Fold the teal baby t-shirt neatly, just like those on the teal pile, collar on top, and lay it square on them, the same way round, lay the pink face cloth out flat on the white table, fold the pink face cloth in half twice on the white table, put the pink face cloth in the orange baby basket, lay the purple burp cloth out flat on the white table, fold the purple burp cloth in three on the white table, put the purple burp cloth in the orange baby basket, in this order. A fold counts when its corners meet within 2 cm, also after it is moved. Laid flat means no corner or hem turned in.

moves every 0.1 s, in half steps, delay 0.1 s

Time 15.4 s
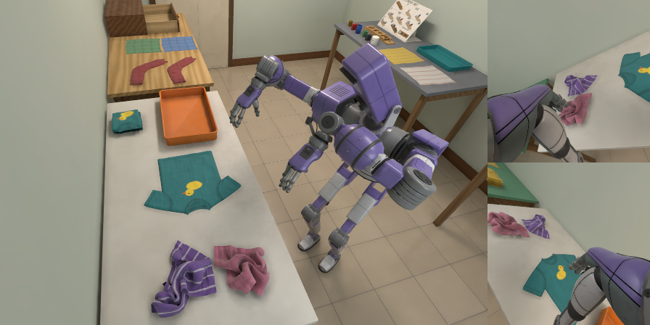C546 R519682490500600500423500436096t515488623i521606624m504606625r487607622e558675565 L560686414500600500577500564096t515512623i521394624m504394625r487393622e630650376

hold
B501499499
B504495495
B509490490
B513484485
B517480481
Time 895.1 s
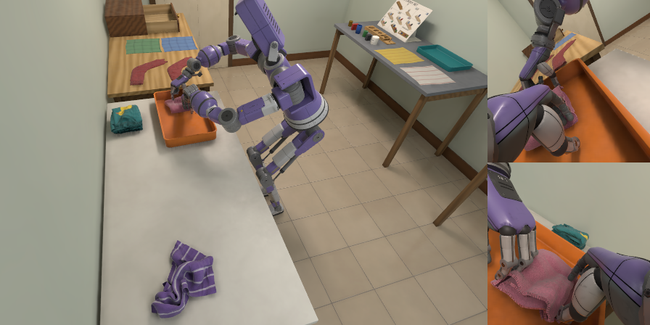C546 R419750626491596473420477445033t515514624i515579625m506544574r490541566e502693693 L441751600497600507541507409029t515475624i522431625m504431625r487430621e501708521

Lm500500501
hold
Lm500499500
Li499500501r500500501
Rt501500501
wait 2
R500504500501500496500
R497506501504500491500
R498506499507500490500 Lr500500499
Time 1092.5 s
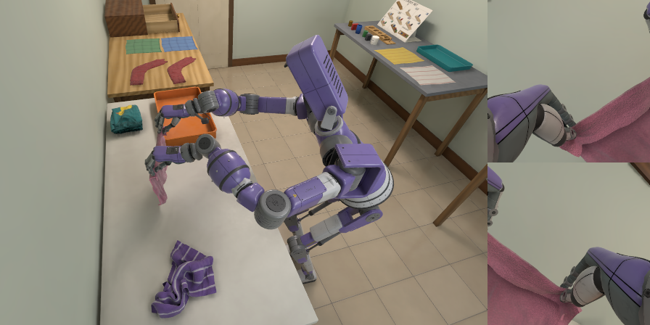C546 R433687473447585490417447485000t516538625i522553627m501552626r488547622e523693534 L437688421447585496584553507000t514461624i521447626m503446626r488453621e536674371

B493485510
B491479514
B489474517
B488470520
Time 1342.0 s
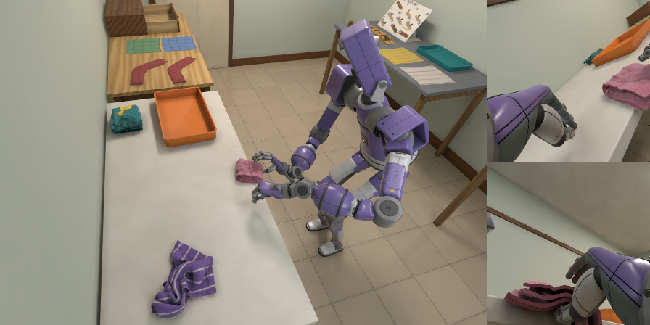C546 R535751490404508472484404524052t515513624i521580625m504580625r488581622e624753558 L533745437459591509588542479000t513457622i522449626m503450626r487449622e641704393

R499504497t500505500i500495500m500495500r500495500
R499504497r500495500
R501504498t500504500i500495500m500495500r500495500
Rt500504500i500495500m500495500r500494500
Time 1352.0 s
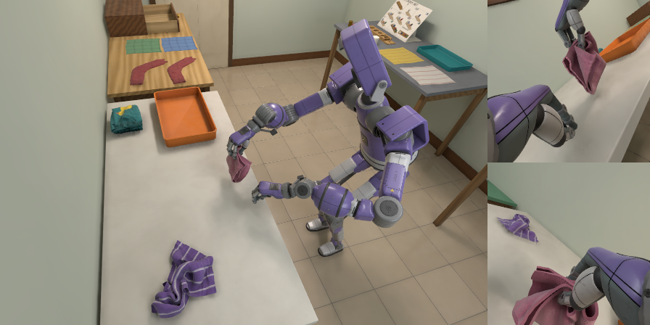C546 R507719472477596484419472448003t518533626i522552626m503550625r488543620e573717548 L533745437459591509588542479000t513457622i522449626m503450626r487449622e641704393

R501520498497488505500
R507524504497490505500e519526515
R513526513496492507500
R520526518494492506500
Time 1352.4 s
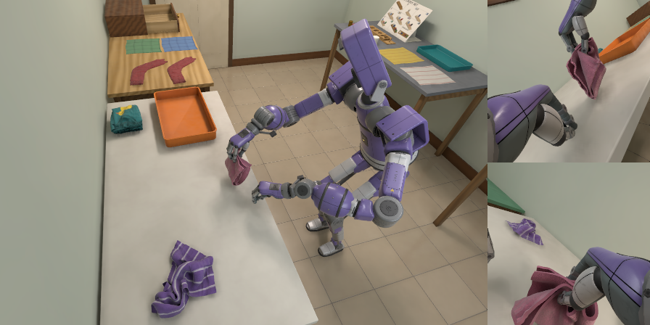C546 R508723472474594480425467442003t518533626i522552626m503550625r488543620e575721550 L533745437459591509588542479000t513457623i522449626m503450626r487449622e641704393

R525524524494494506500
R529518526493494507500
R529516526495496508500
R529518526495496508500
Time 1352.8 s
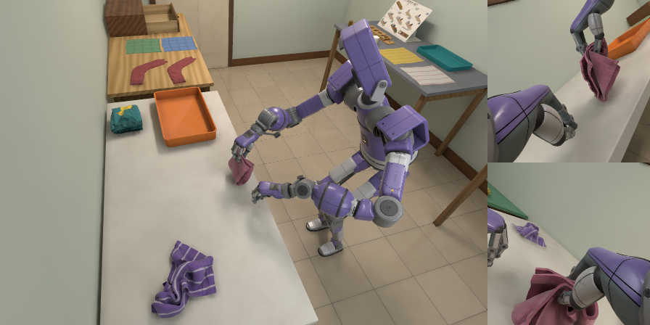C546 R513728477470592474430461441003t518533626i522552626m503551625r488543620e580728558 L533745437459591510588542479000t513457623i522449626m503450626r487449622e641704394

R527520525492498509500
R525524524492498509500
R525526521491498511500
R525526521491498511500
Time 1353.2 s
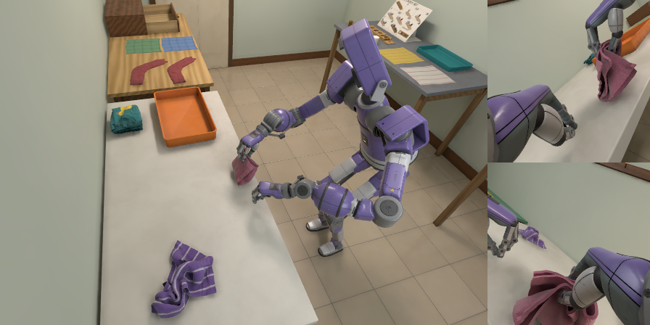C546 R519732482465588469434453442003t518533626i522553626m503551625r488543620e588734566 L533745437459591510588542479000t513457623i522449626m503450626r487449622e641704394

R525526521491498511500
R525528521491500511500
R523530520488500511500
R521530519488500511500
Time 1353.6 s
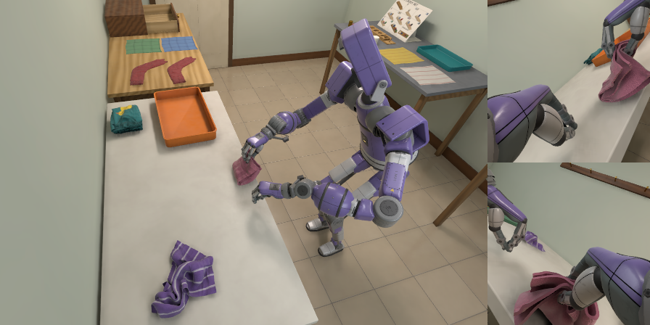C546 R523737486458583462438444446003t518534626i522553626m503551625r488543620e597739573 L533745437459591510588542479000t513457623i522449626m503450626r487449622e641704394

R520528518490500512500
R516526515491500511500
R512520510493500507500 Li499502499
R507514507496500507500
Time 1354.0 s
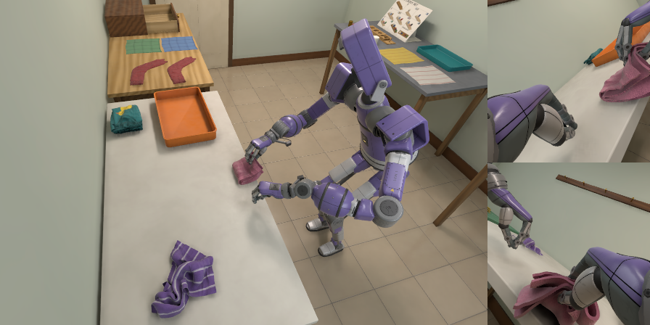C546 R527743489452576456443435450003t518534626i522553626m503551626r488543620e607743578 L533745437459591510588542479000t513457623i522449626m503450626r487449622e641704394

R504506505
R502504501
hold
hold
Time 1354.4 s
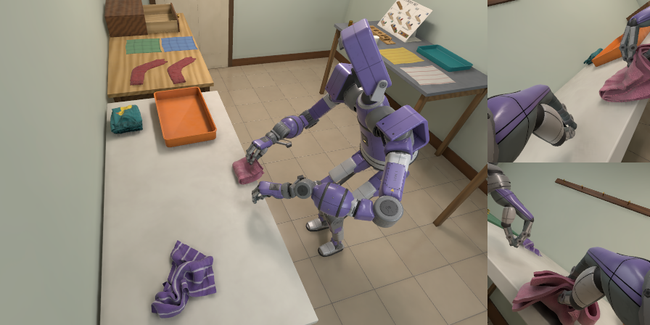C546 R528744490450574455444433451003t518534625i522553626m503551626r488543620e610744579 L533745437459591509588542479000t513457623i521449626m503450626r487449622e641704394

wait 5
R502504501499502502500
R504508505498502503500
R507514507495502504500
R509516508494504506500
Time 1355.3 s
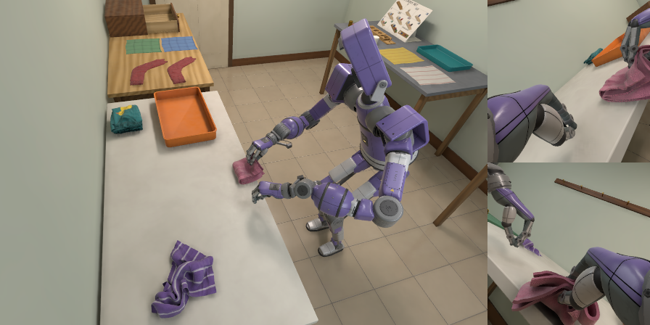C546 R528745490449573455445432452003t518534625i522553626m503551626r488543620e612745579 L533745437459591509588542479000t513457623i521449626m503450626r487449622e641704394

R512522508496506507500
R512524508495506508500
R512522508495506508500
R509520508496506507500
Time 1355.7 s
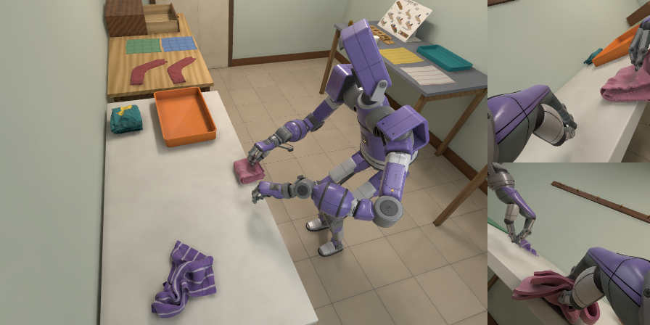C546 R530749491444569454446428456003t518534625i522553626m503551626r488544620e620748578 L533745437459591510588542479000t513457623i521449626m503450626r487449622e641704394

R507516504497504505500
R503512502498504503500
R501508503499502502500i497476489
hold
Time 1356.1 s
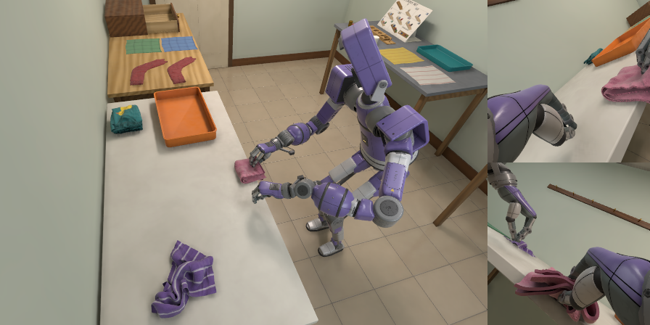C546 R531752493440566454448424460003t518534625i522553626m503551626r488544620e626750575 L533745437459591509588542479000t513457623i521449626m503450626r487449622e641704394

hold
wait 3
Rt501534484i498480491m501492495r500502500
Rt499515494i500498499m501505499r499514502 Li500502499
Rt497492499i500514500m501519500r497527502
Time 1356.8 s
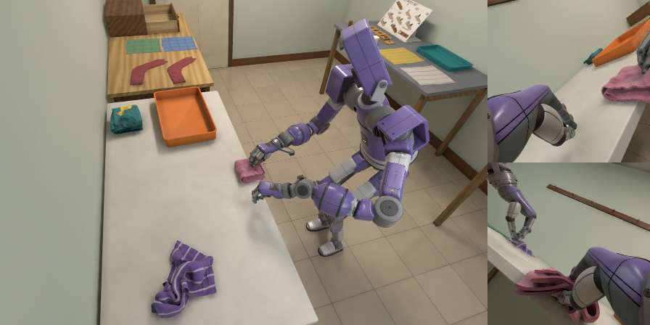C546 R531752493440565454448424460004t518534625i522554627m503552626r488546620e626750575 L533745437459591509588542479000t513457623i521449626m503450626r487449622e641704394

Rt497483499i499521499m501523500r499528502
R501500498t497480499i499521497m500520499r501518500 Li500502500
Rt499486499m500510499r502509499
Rt500496500i500505500m500502500
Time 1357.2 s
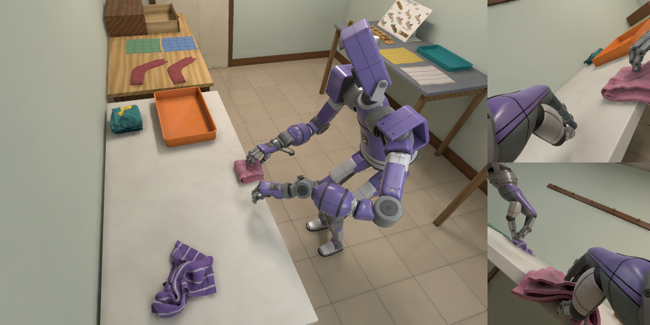C546 R531752493440565454448424460043t515518624i521575625m504576625r487574622e626750575 L533745437459591509588542479000t513457623i522448626m503450626r487449622e641704394

Rt500501501i500500501
Ri500498501
Rt500502500
hold
hold
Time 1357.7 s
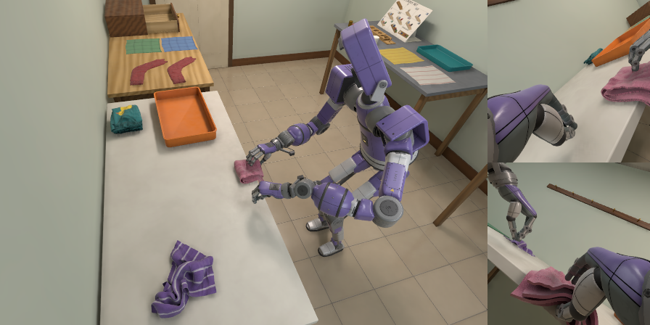C546 R532752493440565454448424460044t515518624i521576626m504576625r488577621e626750575 L533745437459591509588542479000t513457623i522449626m503450626r487449622e641704394

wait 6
R498500499t500505500i500494500m500495500r500495500
R498498499
R498496499i500494500m500495500
Rt500504500i500494500m500495500r500496500
R497498501t500504500i500494500m500495500r500496500
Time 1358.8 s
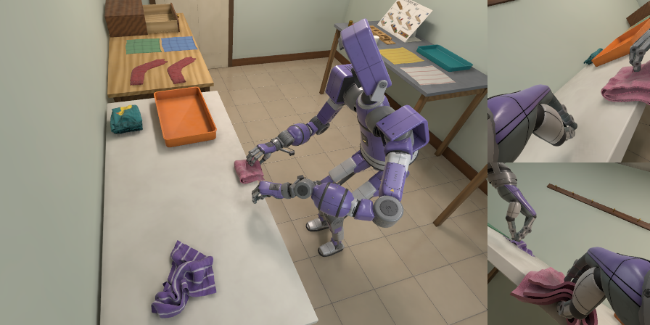C546 R531752493440565454448424460033t515522624i521570626m504571625r488572621e626750575 L533745437459591509588542479000t513457623i522449626m503450626r487449622e641704394

Rt500504500i500494500m500495500r500496500
R500500500t500504500i500494500m500495500r500496500
Rt500505500i500494500m500495500r500496500
Rt500505500i500494500m500495500r500496500
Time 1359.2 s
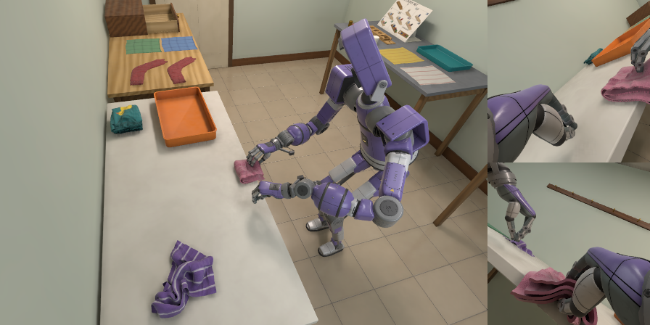C546 R531752493440565454448424460022t515526625i521562626m504565625r488567621e626750575 L533745437459591509588542479000t513457623i522449626m503450626r487449622e641704394

Rt500505500i500494500m500495500r500496500
Rt500505500i500493500m500495500r500496500 Li500502499
Rt499505500i500493500m500494500r500496500
Rt499506500i500492499m500494500r500496500
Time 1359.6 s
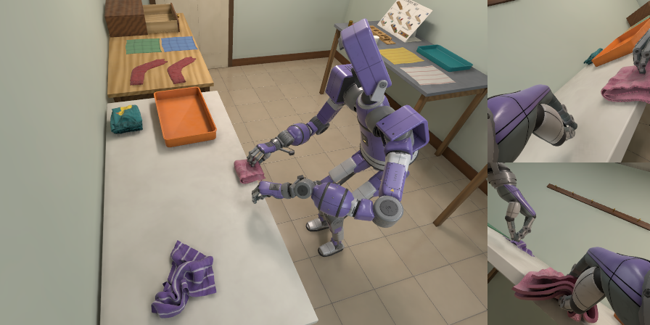C546 R531751493440565454448424460012t516531625i521557627m504559626r488562621e626750575 L533745437459591509588542479000t513457623i522449626m503450626r487449622e641704394

Rt499508499i500490497m500494499r500496500 Li499502499
Rt500504499m500493499r500496500
Ri499495499m500492499r500496500
Rr500495500
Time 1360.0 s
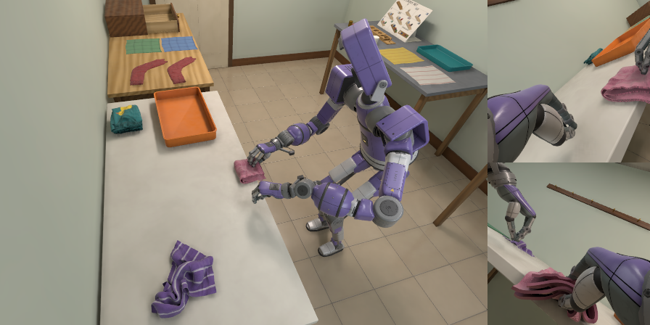C546 R531751493440565454448424460009t515530626i522553626m504555627r488557621e626750575 L533745437459591509588542479000t513457623i522449626m503450626r487449622e641704394

Rt500508498m500497498r500494500
Rt501521494i499489496m501495496r500492500
Rt502533488i498482492m501491494
Rt504540482i498477489m501488493
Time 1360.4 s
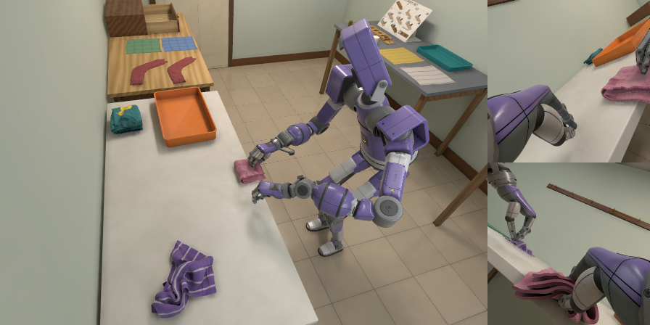C546 R531751493440565454448424460007t516531625i521553626m504553626r487550622e626750575 L533745437459591509588542479000t513457623i521449626m503450626r487449622e641704394

hold
Ri493480491
Ri496478490
Ri497477489m501487494
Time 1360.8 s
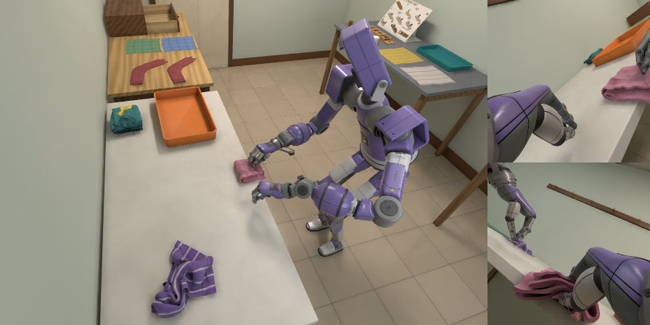C546 R531751493440565454448424460005t515533625i522552626m504553626r487548622e626750575 L533745437459591509588542479000t513457623i521449626m503450626r487449622e641704394

Rt504538482
hold
Rt504539482i497477489
L500500500502498501500t501502500i500499500m500498500r500497500
Rm504487494 L502500501502496504500t501512501i501489501m500490500r500492500
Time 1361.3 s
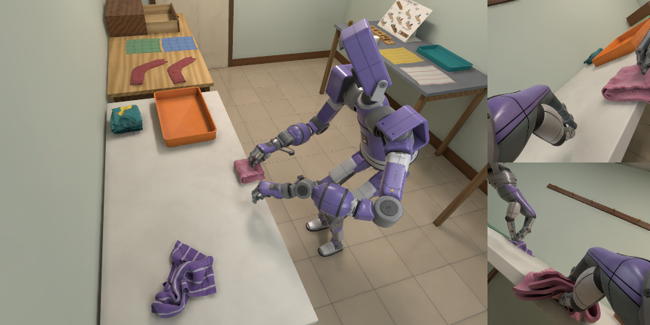C546 R531751493440565454448424460004t515532625i522552626m501552626r487548622e626750575 L533745437459591509588542479000t513457623i521449626m503450626r487449622e641704394

L503500502503494507500t501521501i501483501m500478502r500480501
R500498500 L508500503502492508500t501520501i500482501m501485500r501484500
R498498499 L509500504501490513500i499487499m501488499r501491499
R498498499501500498500m500487493 L512498503502488516500m500495499r500494499
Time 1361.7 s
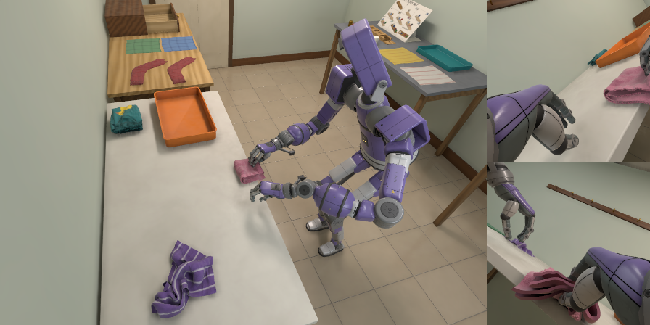C546 R531751493440565454448424460004t516532625i521552626m505552627r487548622e626750575 L534745437455589509587546483027t515475624i522434627m504432627r487433623e643707394

L514500504502488516500t500501500m500496499
R500498500 L513500506502490516500m500498500
L515502507504490517500
R498498499 L516500505504492517500
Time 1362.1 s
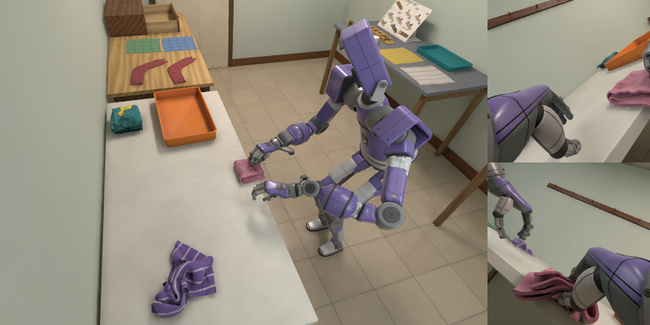C546 R531751493440566454447425460004t517532625i521552626m508551626r487548622e625750575 L536744438445583506583555490037t515479624i521427625m504427625r487427622e649715397

R498498499 L516502505501492517500
R499496497501500498500 L516502508501494517500
L516502508501494517500
R498498499 L516502508501494517500
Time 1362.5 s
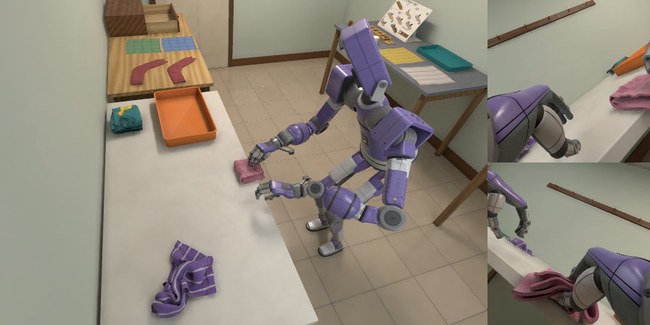C546 R531750492441566454447425460004t517532625i521552626m508551627r487548622e625750575 L539744439435576504576565496037t515479624i521427625m504427625r487427622e656724401

R499498502 L516500508501496517500e532534528
R498496499 L519502508501498517500e534532529
R498496499501500498500 L518502509501500517500e535538537
L520504510501500517500e539544549
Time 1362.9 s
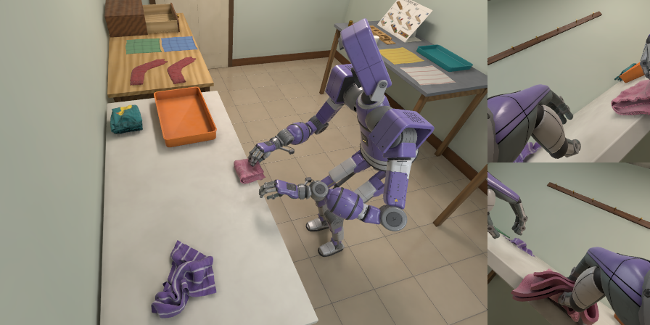C546 R531750492441567455447426460004t517532625i521552626m508551627r487548622e624750575 L542744441426567503567574498037t515479624i521427625m504427625r487427622e663732407

R500496500 L522504514501500520500e543548562
R498496499501500498500 L524506518500500522500e548554581
R498494499 L526508522500502522500
R498492499 L525510524501504524500
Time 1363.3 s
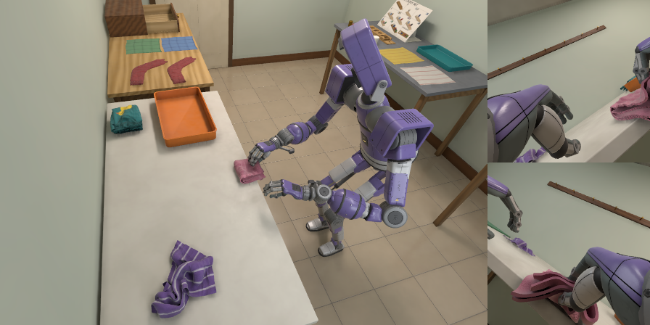C546 R530749492442568455446426459004t517532625i521552626m508551627r487548622e623750575 L547744444418557503557582499037t515479624i521427625m504427625r487427622e671741420

R498494499501500498500 L527512525502504523500
R498494499 L526514526500504522500
R498496499503500499500 L525512528501504520500
R498496499 L521510530502506518500
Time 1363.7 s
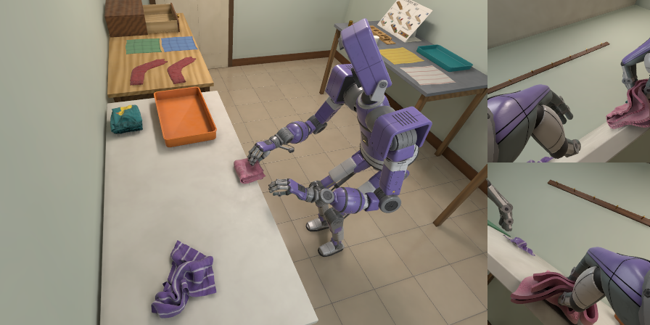C546 R530748492442569456445427459004t517532625i521552626m508551626r487548622e622749575 L552746449410543506543590497037t515479624i521427625m504427625r487427622e679752449

R500496500501500498500 L516508530502508516500
L514508526501508513500
R500498500 L510506525500508507500e503500509
L505504522501508503500e506500487
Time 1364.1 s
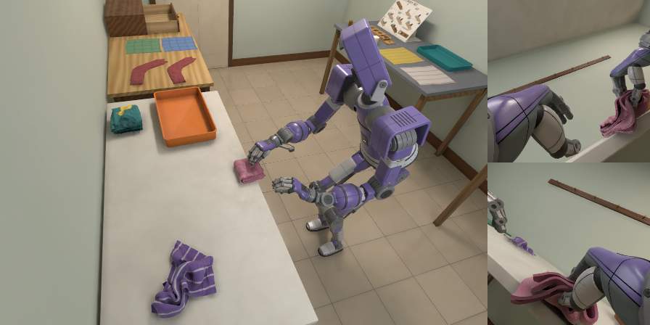C546 R530747492443570456445428458004t517532625i521552626m508551626r487548622e621749575 L556748455406532511532595497037t515479624i521427625m504427625r487427622e679753465

L501504520500510500500e505500474
R498500499 L501502520500512500500e501500469
L499502521500516500500e498500463
L499502521500518500500e494500458
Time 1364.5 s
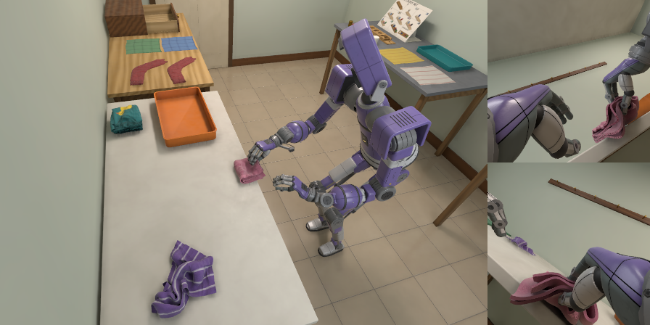C546 R530747492443570456445428458004t517532625i521552626m508551626r487548622e621749575 L557748460407531517531595495037t515479624i521427625m504427625r487427622e680753461

L497502519500520500500e491498451
L499504521500522500500e488496445
L497502519500520500500e486494448
L496502517500518500500e483496460
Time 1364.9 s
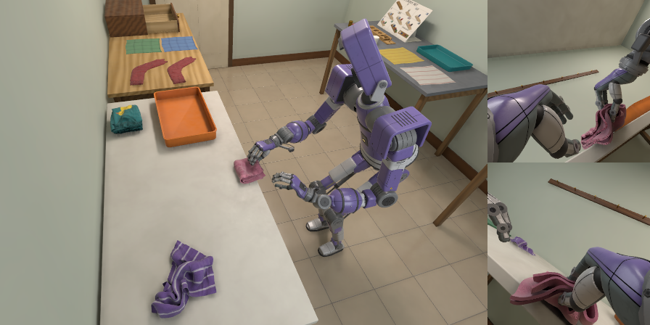C546 R530747492443570456445428458004t517532625i521552626m508551626r487548622e621749575 L556749465410531530529595490037t515479624i521427625m504427625r487427622e678752452

L496500514500516500500
L496500509501512498500
L498500503500506500500
hold
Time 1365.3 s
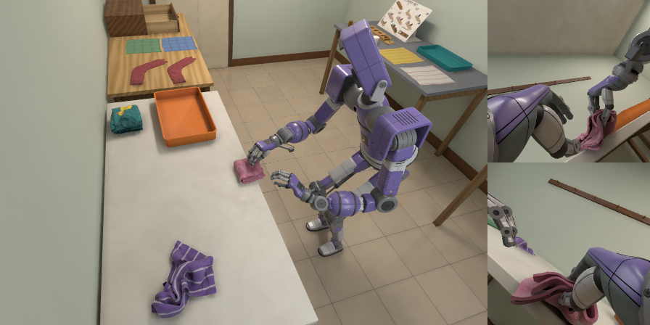C546 R530747492443570456445428458004t517532625i521552626m508551626r487548622e621749575 L556749468414531540528595487037t515479624i521427625m504427625r487427622e675752445

hold
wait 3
L501498503
hold
hold
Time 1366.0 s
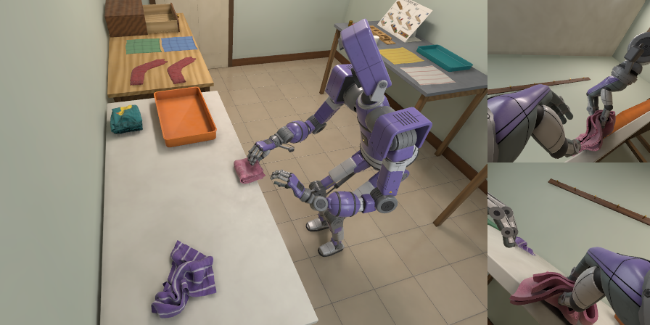C546 R530747492443570456445428458004t517532625i521552626m508551626r487548622e621749575 L556749468414531541528595487037t515479624i521427625m504427625r487427622e675752445

hold
R500498500494500498500
R499496502487500494500
R501496503483500494500
R502496501483500494500
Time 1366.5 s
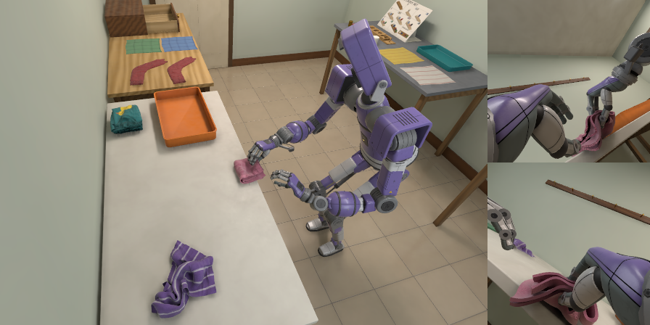C546 R530747492444569453443427461004t517532625i521552626m509551627r487548622e621749575 L556749468414531541528595487037t515479624i521427625m504427625r487427622e675752445

R500496500483500494500
R500496500481500492500
R500496500481500492500
R500494500483500494500
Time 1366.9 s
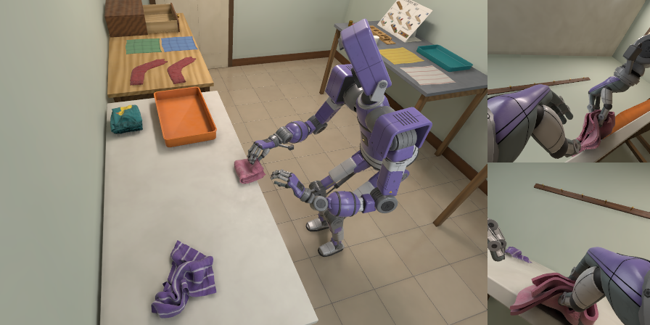C546 R530746492447565445440426470004t517532625i521552626m509551627r487548622e623750575 L556749468414531541528595487037t515479624i521427625m504427625r487427622e675752445

R500494500482500495500
R500496500482500495500
R500498500483500494500
R499496502483500494500
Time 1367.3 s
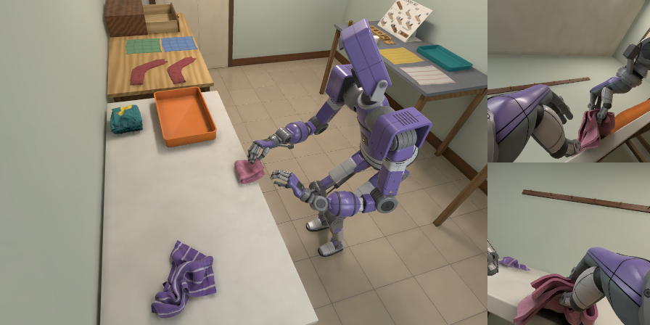C546 R530744491450559436437425480004t516532625i521552626m509552627r487548622e624750575 L556749468414531541528595487037t515479624i521427625m504427625r487427622e675752445

R499496502483500494500
R500496500484500495500
R500498500489500495500
hold
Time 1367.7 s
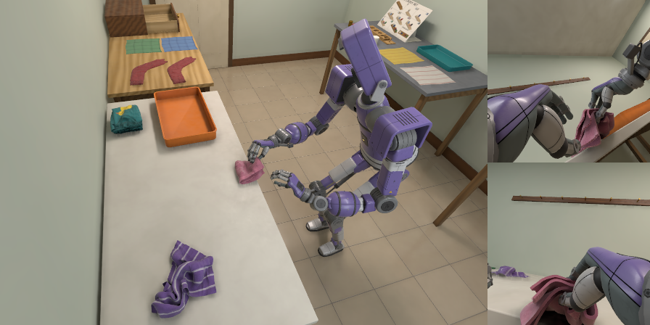C546 R530743491453553430433426489004t516532625i521552626m509552627r487548622e625750574 L556749468414531541528595487037t515479624i521427625m504427625r487427622e675752445

hold
hold
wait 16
Lt500501500i500499500m500499500r500499500
L497500501502502501500t500506500i500494500m500494500r500493500
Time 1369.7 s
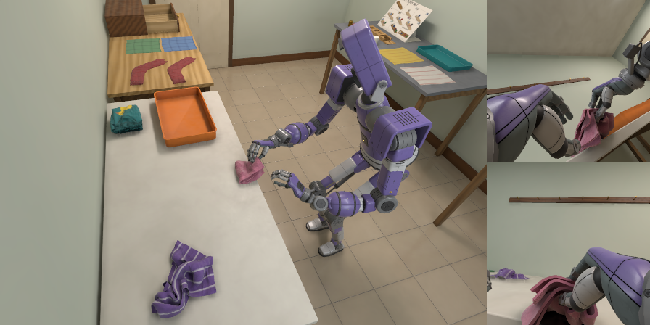C546 R530743491453552429432427491004t516532625i521552626m509552627r487548622e625750574 L556749468414531541528595487037t515479624i521427625m504427625r487427622e675752445

L495498504504504505500t500512500i500488500m500488500r500488500
L491494506505506508500t500513500i500487500m500487500r500487500
L488492507505506510500
L487492508506508513500
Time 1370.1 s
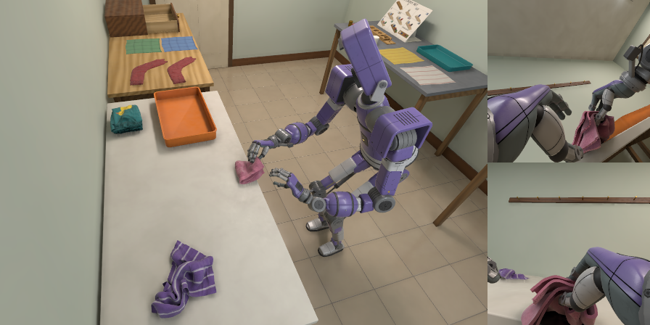C546 R530743491453552429432427491004t516532625i521552626m509552627r487548622e625750574 L554748469414527544524596488061t515491624i521414625m504415626r487414622e673752446

L486492510507508514500
L485490512509510515500e465500499
L483490511507508514500e465498487
L485492509508508513500e467496488
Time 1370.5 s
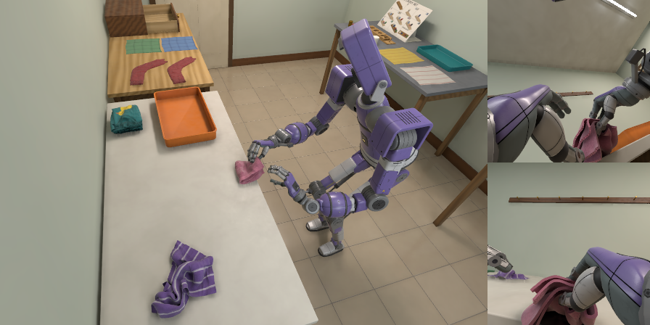C546 R530743491453552429432427491004t516532625i521552626m509552627r487548622e625750574 L552745472415515551513599493066t515494624i521412625m504413625r487412622e667753448

L487492508507508512500e470498495
L491494506505506508500e476498496
L494496506504504505500e484498495
Le492498495
